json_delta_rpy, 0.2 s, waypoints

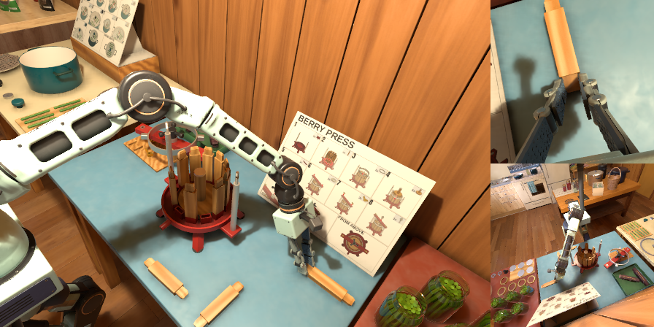R 577 -405 25, 0 -43 -90, -100 -2 1, 22. Base. Camera 79 -570 787, 58 48 -66, 68 -73 7

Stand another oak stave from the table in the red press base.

{"arm": {"position": {"x": -0.2, "y": 2.8, "z": 28.0}, "rotation": {"roll": 0.8, "pitch": -0.7, "yaw": -0.5}, "grip": 0.07}}
